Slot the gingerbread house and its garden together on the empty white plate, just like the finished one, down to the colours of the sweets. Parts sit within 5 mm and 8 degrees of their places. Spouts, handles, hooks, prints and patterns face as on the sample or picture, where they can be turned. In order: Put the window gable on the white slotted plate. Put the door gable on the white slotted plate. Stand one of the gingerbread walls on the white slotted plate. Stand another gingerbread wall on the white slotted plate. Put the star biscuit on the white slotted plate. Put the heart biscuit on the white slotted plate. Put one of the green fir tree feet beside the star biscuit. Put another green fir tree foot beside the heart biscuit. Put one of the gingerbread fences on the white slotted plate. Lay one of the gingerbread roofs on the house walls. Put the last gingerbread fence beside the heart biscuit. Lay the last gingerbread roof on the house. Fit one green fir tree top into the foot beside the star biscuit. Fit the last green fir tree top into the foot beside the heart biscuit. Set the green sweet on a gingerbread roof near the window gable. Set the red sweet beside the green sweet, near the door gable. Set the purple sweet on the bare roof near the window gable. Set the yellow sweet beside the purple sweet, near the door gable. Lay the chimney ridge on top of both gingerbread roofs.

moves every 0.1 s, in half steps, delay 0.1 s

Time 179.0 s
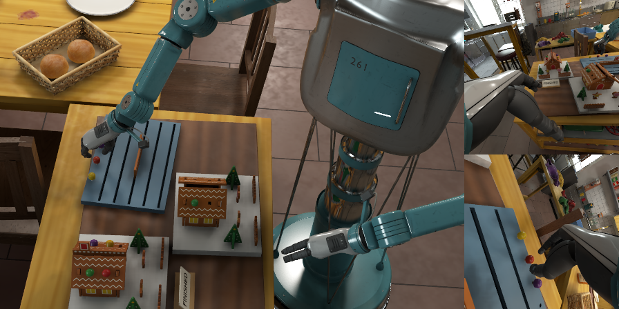C547 R438883603490595529406500466016t515525624i515569625m506543574e501791642 L573841502480587546592500539096t515512623i521394624m504394625e672787511

hold
hold
hold
R498512500500502498500
R498522498502502498500
R500524498
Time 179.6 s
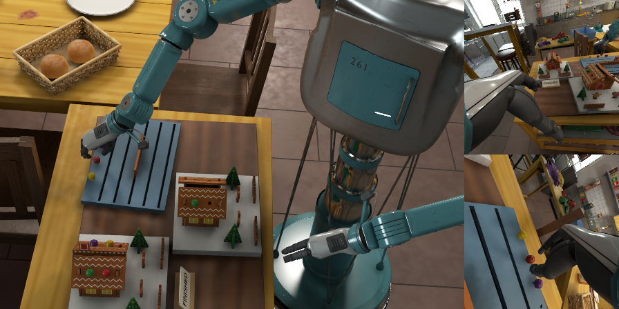C547 R437884603490595529406500466016t515525624i515569625m506543574e502792641 L573841502480587546592500539096t515512623i521394624m504394625e672787511

R500520500
R500512502
hold
hold
hold
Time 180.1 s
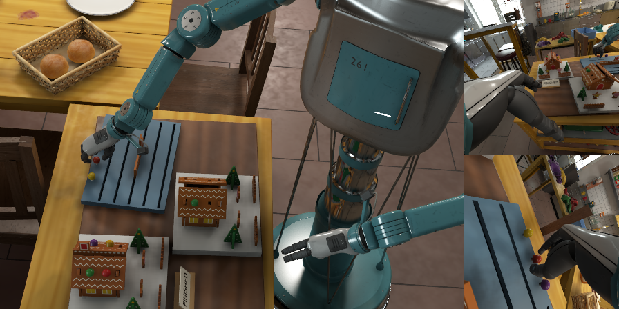C547 R437888603491595530406501466016t515525624i515569625m506543574e504795637 L573841502480587546592500539096t515512623i521394624m504394625e672787512

Rt500504500i500496500
hold
Rt500504500i500496500
Rt500504500i500496500
Ri500496500
Rt500503500i500496500
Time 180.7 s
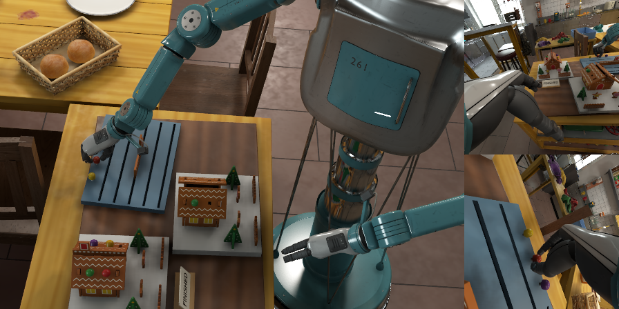C547 R437888603491595530406501466008t515531624i516563625m506544574e504795637 L573841502480587546592500539096t515512623i521394624m504394625e672787512

Rt500504500i500495500
Rt500502499i500497499
Rt501506498i501494498m500500497
Rt501508497i502492497
Ri501493498m500500497
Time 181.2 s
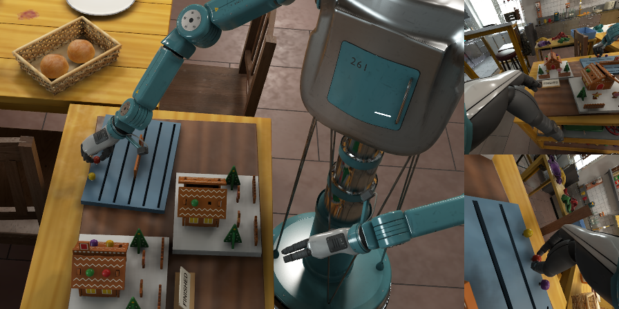C547 R437888603491595530406501466006t515531624i516561625m506544573e503795637 L573841502480587546592500539096t515512623i521394624m504394625e672787512

Rt501509498i501492498m500500497
R500492500m500500497
R500476500m500500497
R507460493
R521448484m500500497e476460530
